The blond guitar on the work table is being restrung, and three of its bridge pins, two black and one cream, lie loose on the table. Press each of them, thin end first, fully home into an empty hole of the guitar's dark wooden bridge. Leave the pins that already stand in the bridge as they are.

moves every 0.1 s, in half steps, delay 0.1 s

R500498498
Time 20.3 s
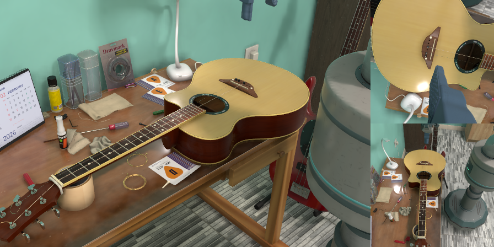C534 R547616559500600499423500436090e579480504

R500500498
R500510498e498514502
R500522498e498528502
R502534498e500540502
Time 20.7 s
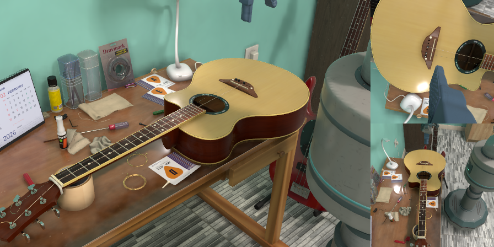C534 R547618559500600499423500436090e579481505

R500540498e498546504
R500550498e495550508
R500550498e495550508
R502544498e498546504
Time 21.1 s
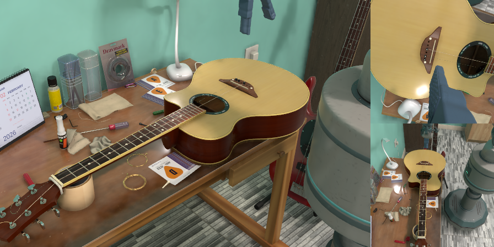C534 R547626559500600499423500436090e579490505

R502540498e498544502
R500540498e498544502
R500542498e498546504
R500538498e498544502
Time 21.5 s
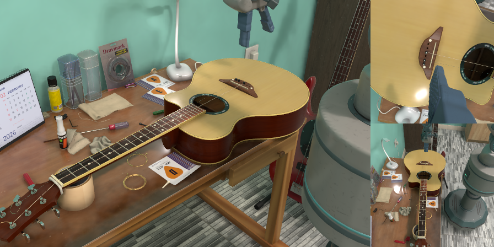C534 R547637559500600499423500436090e579499505

R500538498e498542502
R500536498e500542500
R500540498e498546502
R500542498e498546502
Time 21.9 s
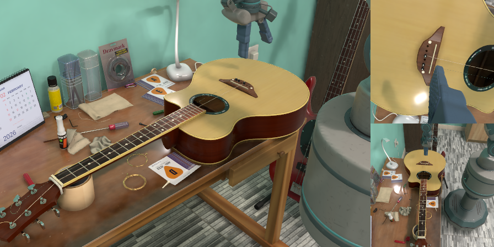C534 R547646559500600499423500436090e579508505

R502542498e498546502
R502540498e500546502
R500538498e500546502
R500536498e500544500
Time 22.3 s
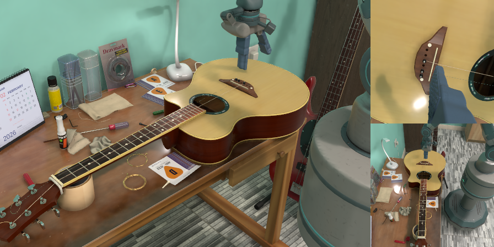C534 R547654559500600499423500436090e579517505

R500530498e502540496
R500520498e502530498
hold
R500498500
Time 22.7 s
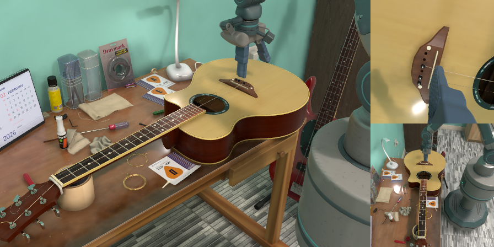C534 R547661559500600499423500436090e579525504

hold
hold
hold
R491488481500500500460
R477478462500500500460
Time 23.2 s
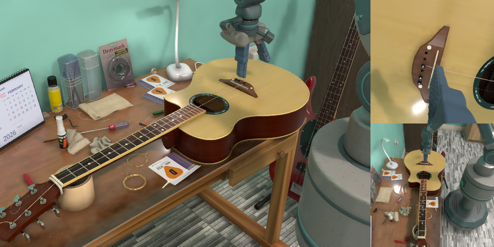C534 R547661559500600499423500436090e579525504

R459478435500498502460
R446488416498496502464
R435494401498494502500
R432498393496494504500
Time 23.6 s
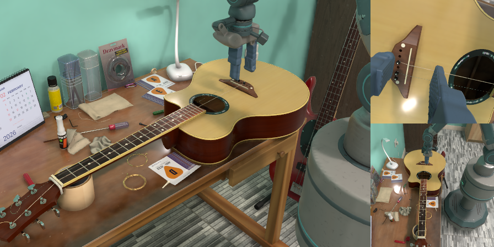C534 R539658548500600499424499435050e577522497

R430498387496492506500
R428500386494492506500
R428498386494490506500
R428500388494490506500
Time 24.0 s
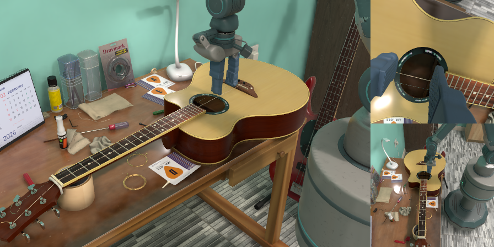C534 R524657525498600497428496431047e571519486

R430498388493490508500
R430498390493490508500
R430498390493492508500
R428498388494492506500
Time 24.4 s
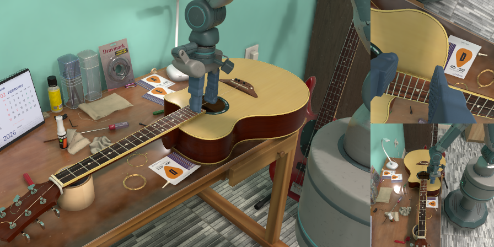C534 R510658505495600494432492427047e565519477

R428498388494492506500
R432506391494492506500
R444542412494492506500
R459580435494494504500
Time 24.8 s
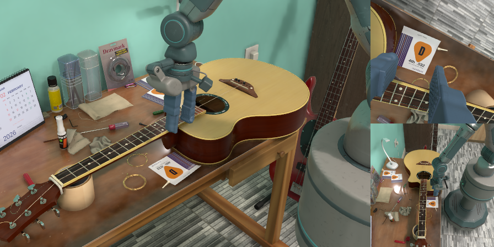C534 R493658479492599490438487423047e558521468

R475598464
R491594485
R500574498
R502552502
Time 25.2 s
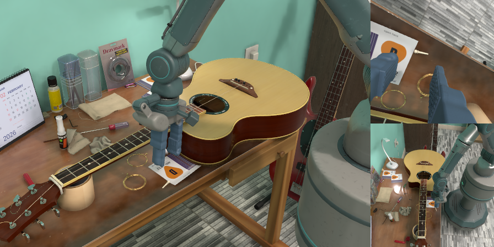C534 R487677470491599488440485422047e543532467

R500526500
hold
R502498500500500502500
hold
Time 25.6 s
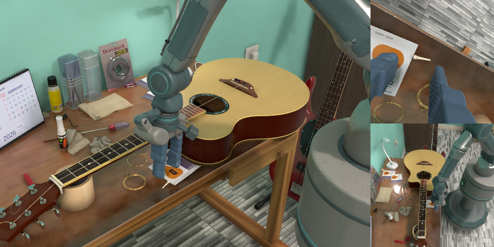C534 R487684470491599487440484422047e538536468

hold
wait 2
R502496500
R504494500
hold
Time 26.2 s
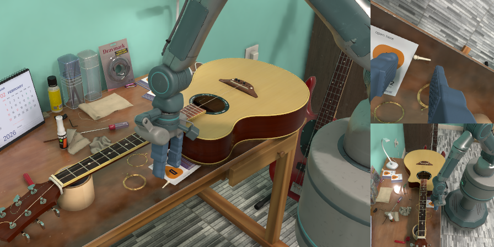C534 R487684470490599487440484422047e538536468

hold
hold
R508502507502500498487
R517508513506500496500
R527514520511500493500
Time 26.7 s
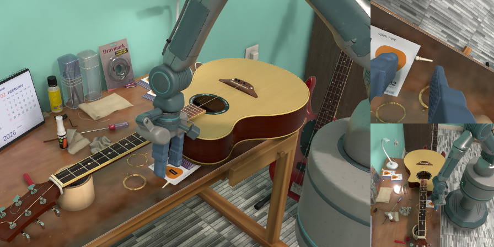C534 R488684471491599488440485422047e539536468

R530516524515500489500
R530518526517500487500
R528520524515500489500
R521522518511500493500
